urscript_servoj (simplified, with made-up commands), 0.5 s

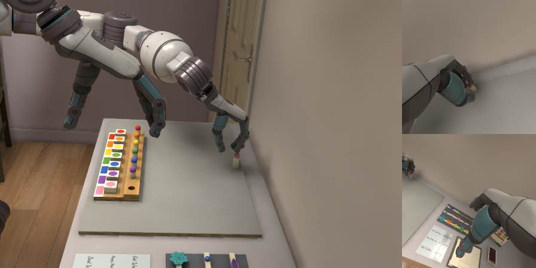R joints 42 94 14 108 90 -77 19, 616 -560 389, 0 0 -100, 100 0 0, 119, tips 21 -14 152, 30 130 154, 6 130 155. L joints 115 15 -90 77 47 -78 82, 913 -69 93, 3 -3 -100, -97 -26 -2, 24, tips 21 -36 153, 34 -80 155, 8 -80 154. Torso joints 386. Base. Camera 691 -1271 722, 10 89 -44, 99 -7 8
right: servoj([0.7363, 1.6379, 0.2411, 1.8815, 1.5642, -1.3511, 0.3324])
right: rq_move(0)
right: set_thumb([0.021, -0.014, 0.152])
right: set_index([0.030, 0.130, 0.154])
right: set_middle([0.006, 0.130, 0.155])
left: servoj([1.9989, 0.2616, -1.5625, 1.3382, 0.8221, -1.3646, 1.4388])
left: rq_move(204)
left: set_thumb([0.021, -0.036, 0.153])
left: set_index([0.034, -0.080, 0.155])
left: set_middle([0.008, -0.080, 0.154])
set_torso([0.386])
set_base([0.000, 0.000, 0.0000])

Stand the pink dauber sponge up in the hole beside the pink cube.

right: servoj([0.7355, 1.6412, 0.2423, 1.8808, 1.5676, -1.3497, 0.3327])
left: servoj([2.0035, 0.2206, -1.5576, 1.2024, 0.8541, -1.3386, 1.3385])
left: rq_move(203)
left: set_thumb([0.021, -0.037, 0.153])
set_torso([0.385])
